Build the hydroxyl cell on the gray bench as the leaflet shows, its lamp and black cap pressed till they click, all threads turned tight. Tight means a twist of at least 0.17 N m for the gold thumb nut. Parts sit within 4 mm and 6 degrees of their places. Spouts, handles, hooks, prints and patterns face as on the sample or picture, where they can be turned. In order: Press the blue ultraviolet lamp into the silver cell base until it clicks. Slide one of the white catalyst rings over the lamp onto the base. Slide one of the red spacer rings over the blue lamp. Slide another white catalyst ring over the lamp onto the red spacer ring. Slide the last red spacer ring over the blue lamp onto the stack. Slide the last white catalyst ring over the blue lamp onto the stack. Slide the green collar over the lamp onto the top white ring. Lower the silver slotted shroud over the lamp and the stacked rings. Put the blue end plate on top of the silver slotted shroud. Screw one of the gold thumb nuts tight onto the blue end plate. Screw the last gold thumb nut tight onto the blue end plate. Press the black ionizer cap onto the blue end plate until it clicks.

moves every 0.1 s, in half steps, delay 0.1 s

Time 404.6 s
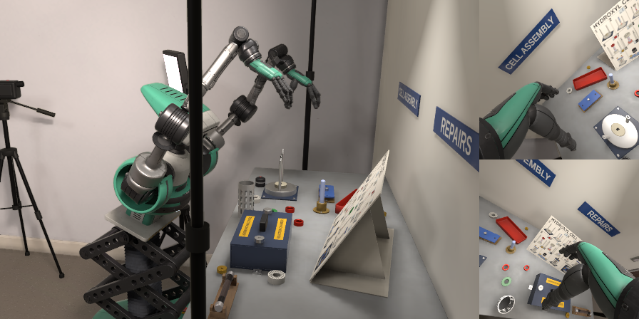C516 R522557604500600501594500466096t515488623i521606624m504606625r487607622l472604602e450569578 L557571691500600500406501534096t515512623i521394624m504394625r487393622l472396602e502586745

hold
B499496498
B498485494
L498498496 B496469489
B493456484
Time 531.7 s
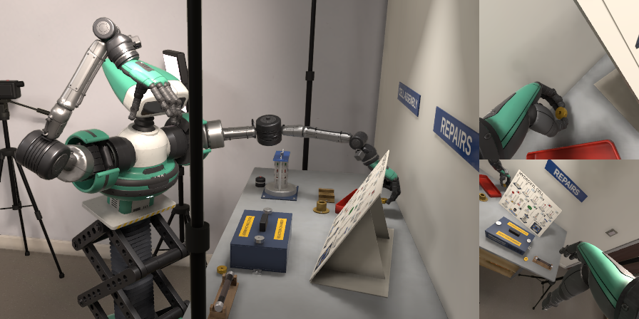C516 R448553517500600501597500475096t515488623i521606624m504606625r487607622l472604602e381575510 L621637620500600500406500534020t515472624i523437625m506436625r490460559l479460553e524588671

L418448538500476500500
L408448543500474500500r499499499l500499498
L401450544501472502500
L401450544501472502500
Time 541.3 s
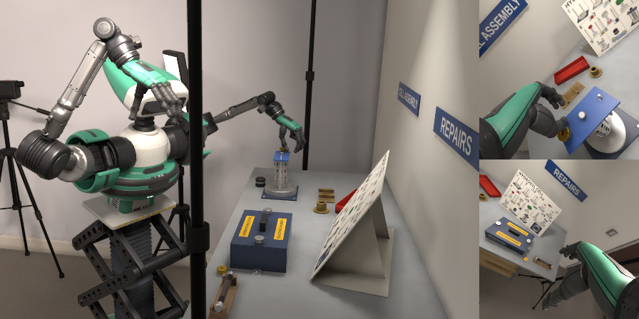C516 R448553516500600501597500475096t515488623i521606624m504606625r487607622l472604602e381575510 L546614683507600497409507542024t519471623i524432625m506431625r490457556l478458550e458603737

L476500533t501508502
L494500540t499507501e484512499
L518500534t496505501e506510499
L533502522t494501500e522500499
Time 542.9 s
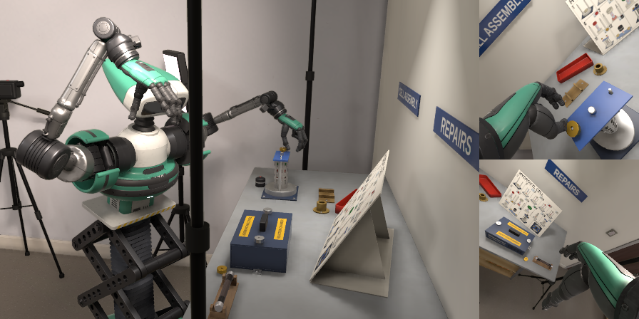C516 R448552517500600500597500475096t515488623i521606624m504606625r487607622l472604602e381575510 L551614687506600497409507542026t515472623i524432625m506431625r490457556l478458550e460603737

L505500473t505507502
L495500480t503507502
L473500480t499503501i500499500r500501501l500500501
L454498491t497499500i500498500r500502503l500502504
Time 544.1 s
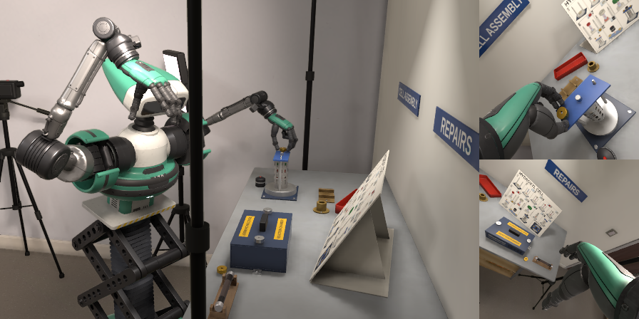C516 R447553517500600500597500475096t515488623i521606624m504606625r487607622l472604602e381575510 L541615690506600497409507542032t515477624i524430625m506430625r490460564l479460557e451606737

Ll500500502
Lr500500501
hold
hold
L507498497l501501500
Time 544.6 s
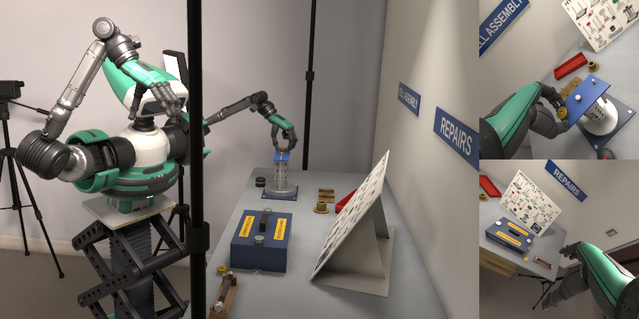C516 R447553517500600500597500475096t515488623i521606624m504606625r487607622l472604602e381575510 L541615690506600497409507542032t515477624i524430625m506430625r490460566l478460559e451606737

L514498496
L524498504
L531500514
L538500506t499495500
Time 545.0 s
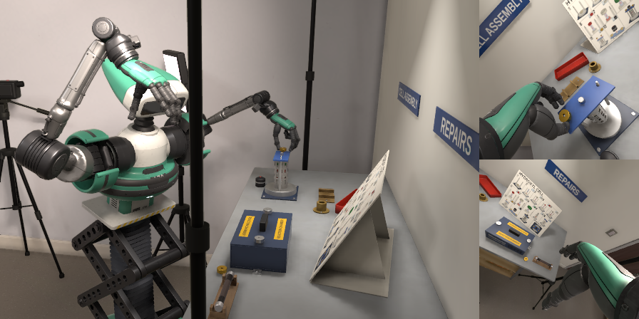C516 R447552517500600500597500475096t515488623i521606624m504606625r487607622l472604602e381575510 L545614691506600497409507541037t515482625i524430625m506430625r490460566l479461559e454605737

L539500488t500493500
L526500470t501493500
L507500459t504494500
L485498463
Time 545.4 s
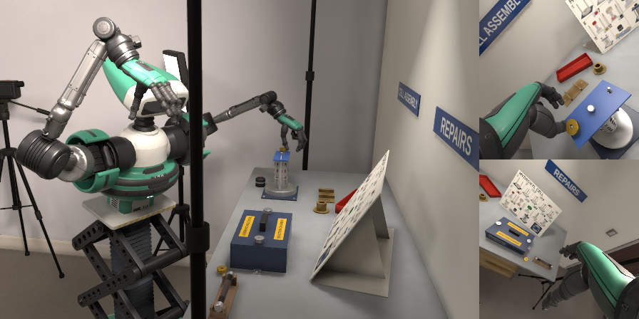C516 R448553517500600500597500475096t515488623i521606624m504606625r487607622l472604602e381575510 L551615687506600497409507542028t511473624i524430625m506430625r490460566l479461559e460603737

L469498472t505501500e489508501
L460498494t504504500
L463500515t502507501
L476500533t500509501
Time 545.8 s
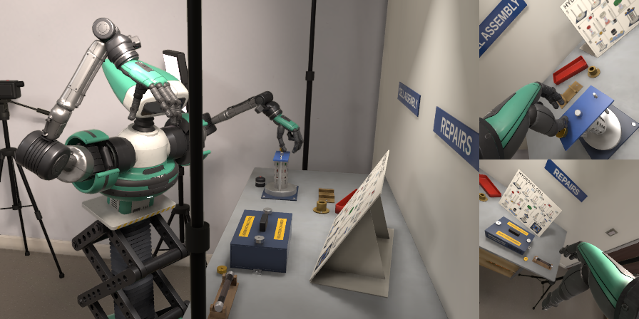C516 R447553516500600501597500475096t515488623i521606624m504606625r487607622l472604602e381575510 L544614684506600497409507542026t520471624i524430625m506430625r490460566l479461559e456605737

L494500540t497509501
L516500539t493506500
L531502529t492501500
L528502522t493497499
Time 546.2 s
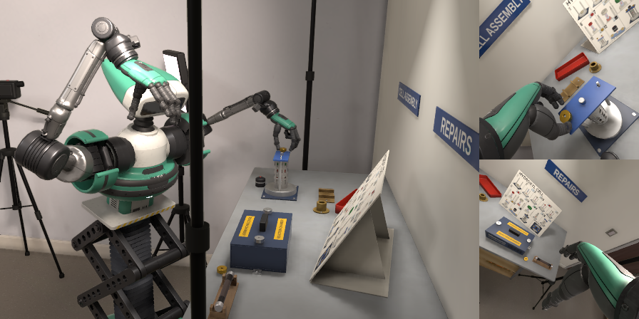C516 R447552517500600500597500475096t515488623i521606624m504606625r487607622l472604602e381575510 L546614691506600497409507541038t516483625i524430625m506430625r490460566l479461559e454605737

L509500515t496495500
L477498498t500496500
L455498479t502497500e473514499
L464500479
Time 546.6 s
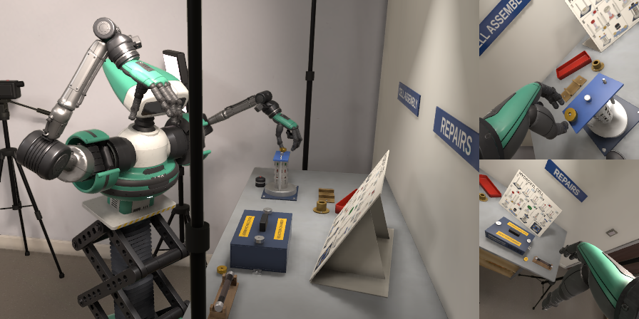C516 R448553517500600500597500475096t515488623i521606624m504606625r487607622l472604602e381575510 L545615692506600497409507542033t513478624i524430625m506430625r490460566l479461559e454605737

L484502490
hold
hold
L501498502
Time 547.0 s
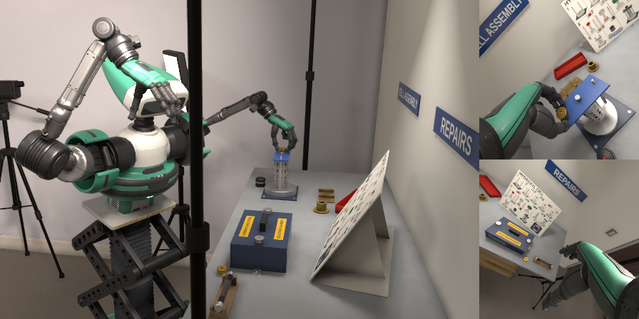C516 R448553517500600500597500475096t515488623i521606624m504606625r487607622l472604602e381575510 L541615690506600497409507542032t514477624i524430625m506430625r490460566l479461559e451607737

hold
hold
hold
L502500499503486507500
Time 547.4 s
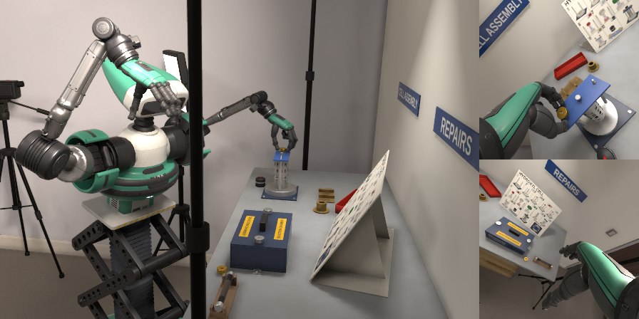C516 R447553517500600500597500475096t515488623i521606624m504606625r487607622l472604602e381575510 L541615690506600497409507542032t514477624i524430625m506430625r490460566l479461559e451607737

L501500497504468514500
L501500497503434512500
L500500500503404505500e518452500
L498498501503386501500
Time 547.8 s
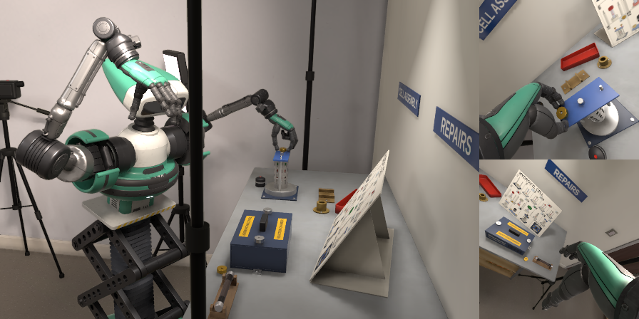C516 R447553517500600500597500475096t515488623i521606624m504606625r487607622l472604602e381575510 L541615690499600500400499502032t515477624i524430625m506430625r490460566l479461559e454598737

L499498498502382499500
L502500499502382499500
L502500499502390499500e586434475
L500500500502428499500e554446479
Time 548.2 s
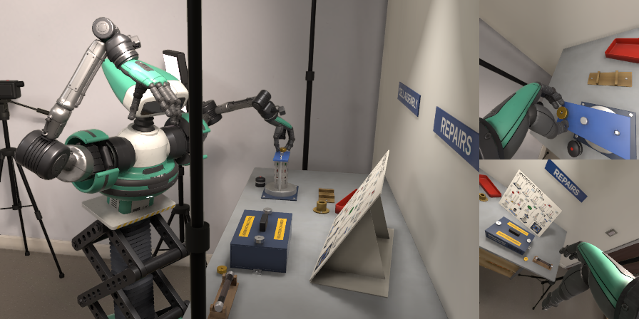C516 R448553517500600500597500475096t515488623i521606624m504606625r487607622l472604602e381575510 L541615690500600500429500429032t515477624i524430625m506430625r490460566l479461559e468587734

L500500500500468500500
hold
L498500501500500500500t500498500i500503500m500503500
Lt500495500i500505500m500505500
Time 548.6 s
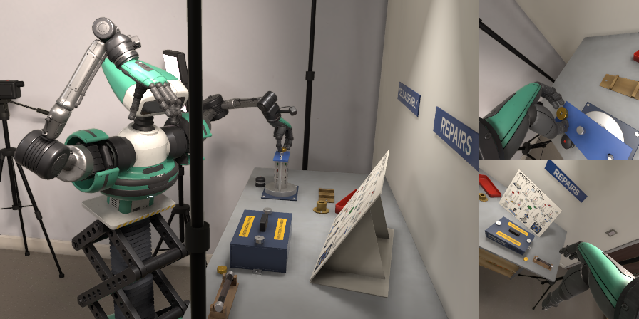C516 R447553517500600500597500475096t515488623i521606624m504606625r487607622l472604602e381575510 L541615690500600500440500420032t515477624i524430625m506430625r490460566l479461559e471583733

L500500500m500505500
Lt500496500i499505500m500505500
Lt500501500i499505500m500505500
Li500505500m500502500
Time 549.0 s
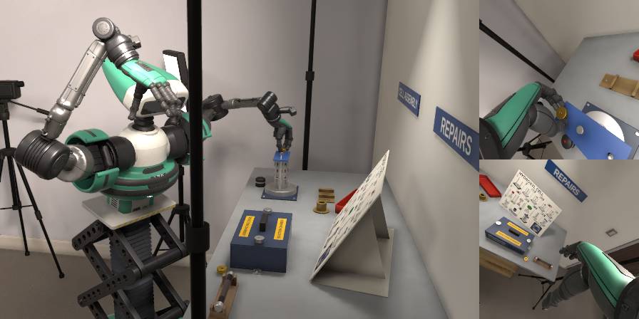C516 R447553517500600500597500475096t515488623i521606624m504606625r487607622l472604602e381575510 L541615690500600500440500420023t514474625i524436626m506436626r490460566l479461559e471583733

Lt501492498i500503499m500503498
Lt502479494i499507497m500507496r500500498l500499498
Lt503469489i498512495m500512494r500500497l500500497
Lt503469488i497514495m500513494r500500497l501500497
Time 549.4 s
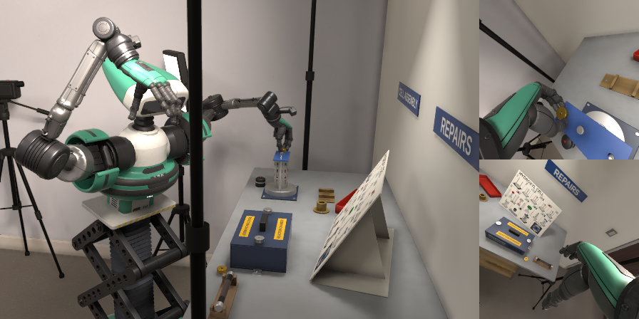C516 R447553517500600500597500475096t515488623i521606624m504606625r487607622l472604602e381575510 L541615690500600500439500420020t515472624i524437625m506437625r490460565l479461558e471583733

Lr500500497l501500497
Li497515495r500500497
Li498515495r500500497l500500498
Lr500500497l500500498
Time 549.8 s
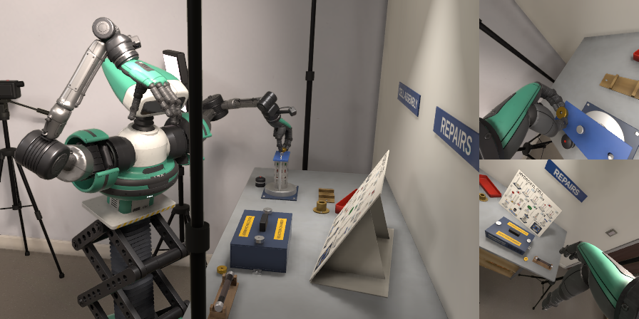C516 R447553517500600500597500475096t515488623i521606624m504606625r487607622l472604602e381575510 L541615690500600500440500420019t515471624i523437625m507437625r490460561l479461555e471583733

hold
Lr500499498l500499498
hold
L502498499e496490497
L502498499500524500500r500499499l500499499e468480502
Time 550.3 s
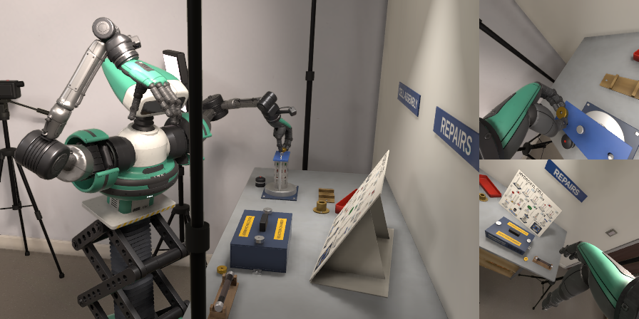C516 R447553517500600500597500475096t515488623i521606624m504606625r487607622l472604602e381575510 L541615690500600500440500420019t515471624i524437625m507437625r490460558l479460552e471583733

L502498499498566501500
L502498499498600501500e409534523
L500498500497614499500r499499499l500499499
L502498499497618499500
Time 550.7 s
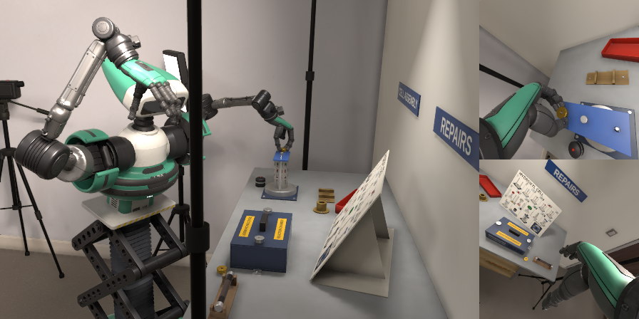C516 R447552517500600500597500475096t515488623i521606624m504606625r487607622l472604602e381575510 L541615690499600500406499466018t516471624i524437625m507438624r490459557l478459551e456587736

L501498497500618500500e460566510
L501498497499610498500t498471488m499511495r500499499
L500498496499594498500
L500498496499580498500
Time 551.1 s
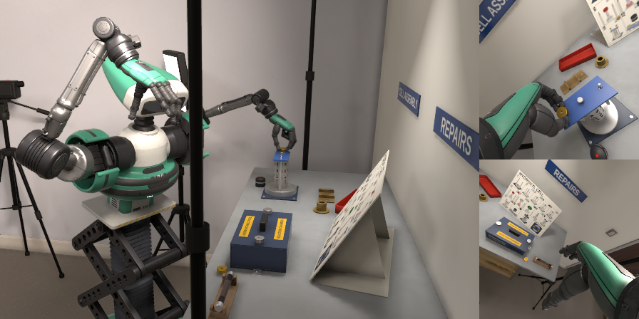C516 R447552517500600500597500475096t515488623i521606624m504606625r487607622l472604602e381575510 L541615690500600500408500539018t518471624i524437625m506439624r490458556l478458551e451598737

L501498497500574500500
L501498497500572500500t497471489m500511496
L501498497501572502500e547516498
L498498496501560502500t495471488m500510496
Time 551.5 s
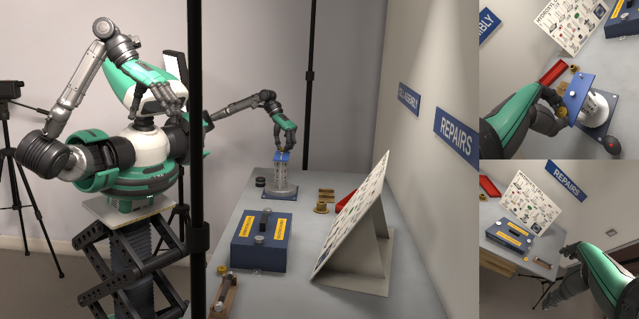C516 R447552517500600500597500475096t515488623i521606624m504606625r487607622l472604602e381575510 L541615690501600499433501574017t519471624i524437625m505439624r490457556l478458551e456601737

L498498496501534502500
hold
Lt493471488
hold
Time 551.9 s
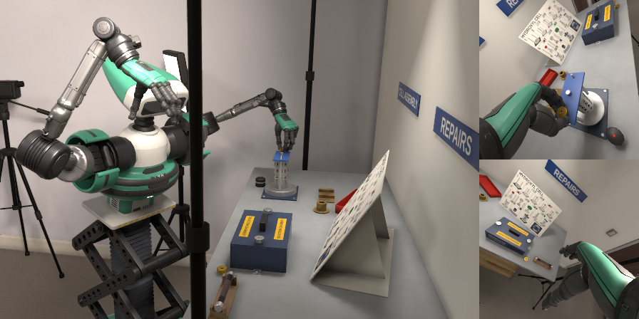C516 R448552517500600500597500475096t515488623i521606624m504606625r487607622l472604602e381575510 L542615690500600499449501586017t519471624i524437625m505440624r490457556l478458551e461602737

L499498498502506499500
L499498498503528501500
L498498496501552502500t492471488m501509496
L498500496501568502500
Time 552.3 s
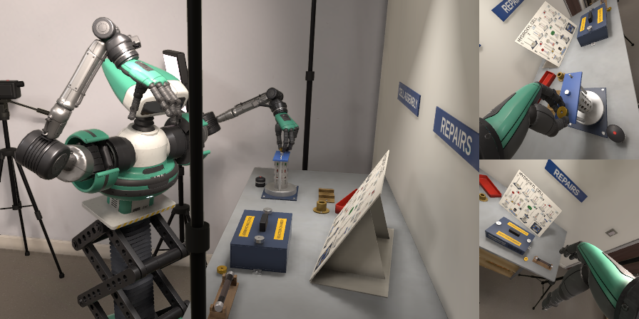C516 R447552517500600500597500475096t515488623i521606624m504606625r487607622l472604602e381575510 L542615690500600500464500593018t519471624i524436626m505440625r490457556l478458551e465602736

L498498496501572502500
L496498497501574502500t490471488i498516494
L494498496501574502500t498473489m500508496e566496480
L489498501503572501500t514479492i497518494m499510495
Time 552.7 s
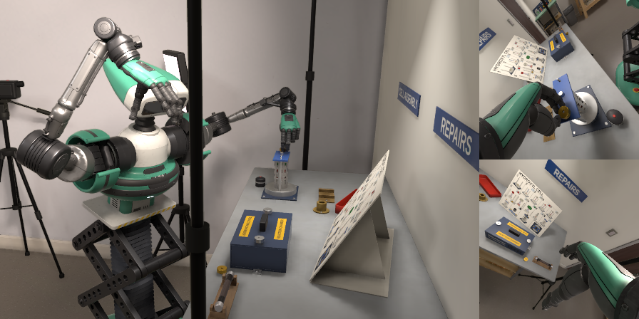C516 R448553516500600500597500474096t515488623i521606624m504606625r487607622l472604602e381575510 L543615688500600499512501599000t504452617i524439625m506444623r490457556l478458551e477602733

L490498507503570501500t513488497
L496502511504560503500
L496504511504550503500t512488496i498515495m500512495e529468486
L494506511504542503500t511487495m500513495e512448492
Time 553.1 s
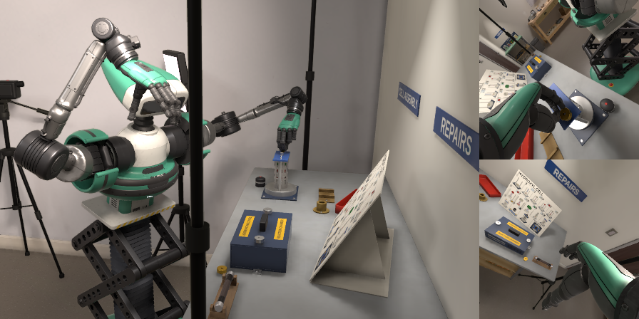C516 R448553516500600501597500475096t515488623i521606624m504606625r487607622l472604602e380575510 L542614688501600499552500586000t507451618i522440625m505443624r490457556l478458551e486599729

L494506511504534503500t511486494i498517494e504446494
L495506513504520503500i498518494m499513494e502466495
Lt511485493i499519493m499513493
Lt510485494i499518493m499514493
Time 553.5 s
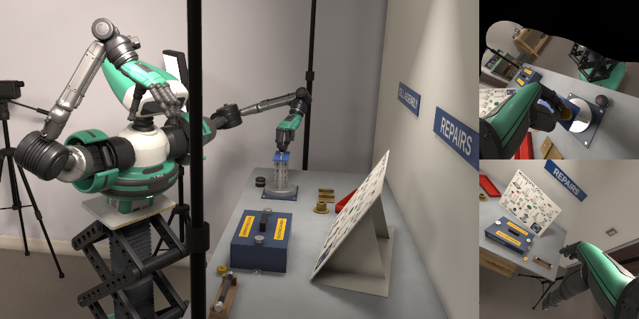C516 R447553516500600501597500475096t515488623i521606624m504606625r487607622l472604602e381575510 L542614687501600499565500576000t507451618i522441626m505444625r490457556l478458551e486592728

hold
Lm500515493
Lt511492497i497513495m501511494r500500501l500501501
L500506513503498501500t508509503i499501498m501499498r500503503l501502505
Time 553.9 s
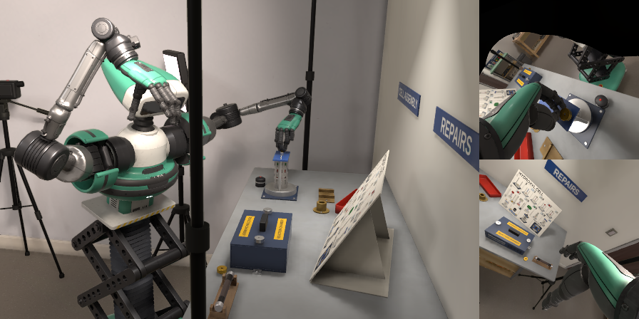C516 R447553516500600501597500475096t515488623i521606624m504606625r487607622l472604602e381575510 L541614688501600499565500576000t506450618i524441626m505443625r490457556l478458551e486591728

Lt505523505i500491499m501489499r500502506l501503506
Lt505527506i500489500m500487500l501502507
L498504514504490503500t506531507i500489500r500500503
L498506514504474503500t509531506i499495500r500500502
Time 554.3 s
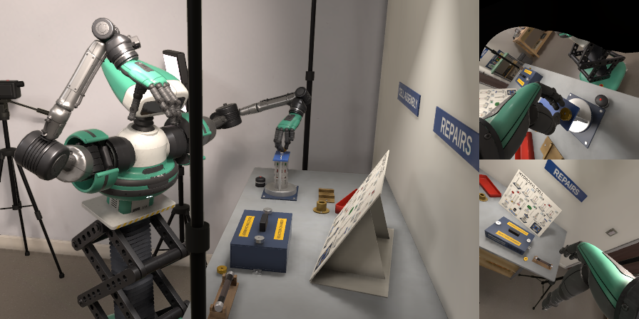C516 R447553516500600501597500475096t515488623i521606624m504606625r487607622l472604602e381575510 L542614688501600499564500577014t506461620i524432625m506432625r490460562l479461558e486591728

L498508510504442503500t514523503i499499500m500499500r500500502
L497502504503408501500t506503501r500500502l500500501
L496498502503388501500t501493500r500500502
L496498502500382500500t497490500r500500502
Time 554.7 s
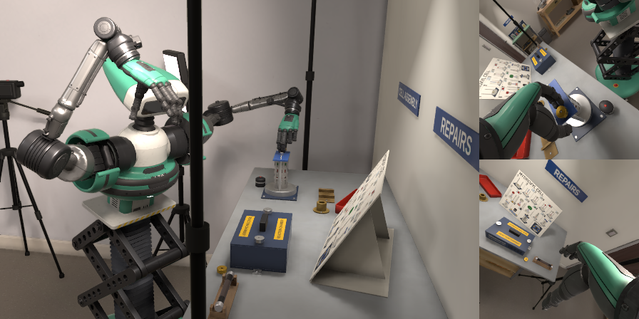C516 R448553517500600500597500475096t515488623i521606624m504606625r487607622l472604602e381575510 L541615690500600501513500599039t517483625i523429625m506429625r490460564l479461560e472588734

L498498501500382500500
L498500501502380499500e391468503
L498500501502382499500e407490499
L497500499502382499500e432514501
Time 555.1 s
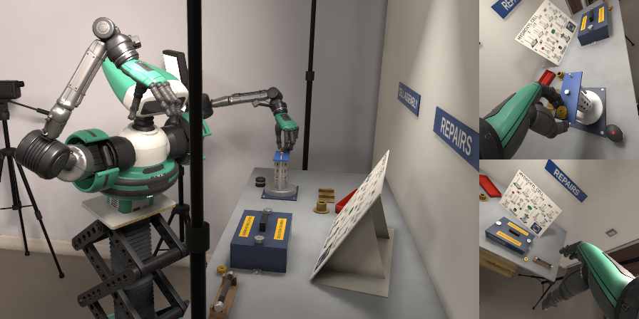C516 R447553517500600500597500475096t515488623i521606624m504606625r487607622l472604602e381575510 L541615690499600501436499577033t515477625i523429625m506429625r490460566l479461560e451583735

L499498498499384498500e453506498
L502498499501386497500e469470490
L499500498502388499500e498470492
L499500498502388499500e543498502
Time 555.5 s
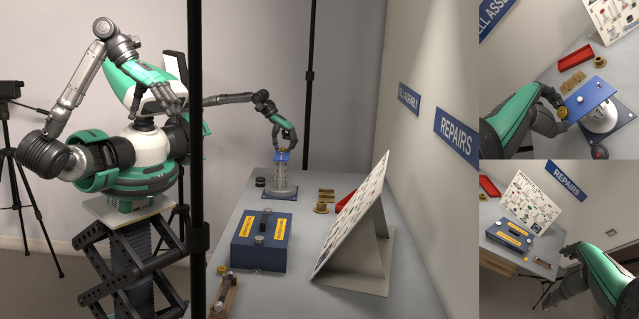C516 R447552517500600500597500475096t515488623i521606624m504606625r487607622l472604602e381575510 L541615690499600500400499508033t515477625i523429625m506429625r490460566l479461560e445580734

L502498499499414498500e554518508
L504498500499454498500
hold
Lt500499500
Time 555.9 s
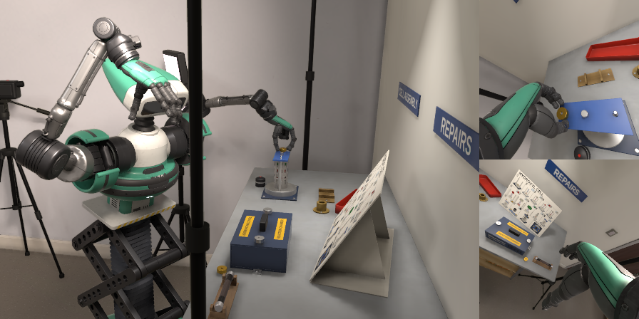C516 R448553517500600500597500475096t515488623i521606624m504606625r487607622l472604602e381575510 L542615690501600499405500469033t515477625i523429625m506429625r490460566l479461560e451582735

Lt500495500i500505500m500505500
Lt500494500
Lt500494500i500505500m500505500
Lt500499499i500505500m500505500
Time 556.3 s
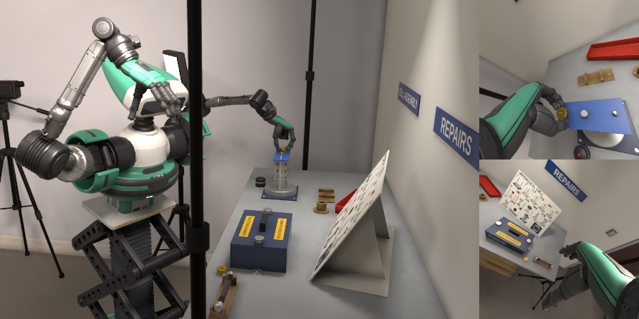C516 R447553517500600500597500475096t515488623i521606624m504606625r487607622l472604602e381575510 L541615690500600500405500469025t515474625i523434625m506434625r490460566l479461560e452582735

Lt500500499i500505500m500505500
Lt500498499i501500500m501500500
Lt501485497i499505499m500504498r500500499l500499499
Lt503473492i498510497m500509496r500500497l501500497
Lt504467488i498514495m499513494l501500497
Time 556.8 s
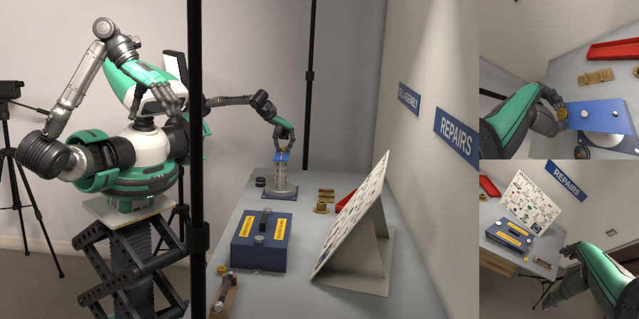C516 R447553517500600500597500475096t515488623i521606624m504606625r487607622l472604602e381575510 L541615690500600500405500470021t515472624i524436626m506436625r490460565l478461559e452582735

Lm499514494r500500497l501499497
Lt503468487i498516494m499515493r500500497l501499497
Lt504468487m500514494
Lm500513494r500500497l500500498
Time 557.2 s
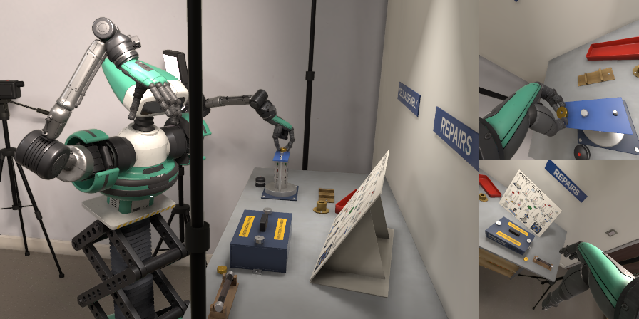C516 R447552517500600500597500475096t515488623i521606624m504606625r487607622l472604602e381575510 L541615690500600500405500469018t514471624i524437625m506438624r490460561l479460555e452582735

hold
Lr500499497l500500498
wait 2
L501498497500512500500r499499499l500499499
L501498497500550500500e482536508
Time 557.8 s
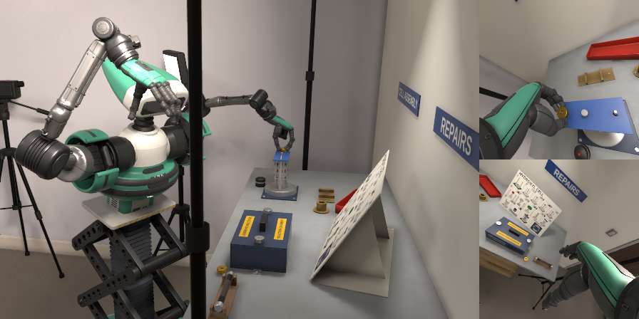C516 R447552517500600500597500475096t515488623i521606624m504606625r487607622l472604602e381575510 L541615690500600500405500470018t515471624i524437625m507438625r490459557l479460552e451582735

L501498497500592500500e486580513
L501500497498614501500i497516494r500499499l500499499e501592513
L501500497498616501500t500474490i497514495m499510496
L500498496499600498500t496472489i497516494m500511495r500499499
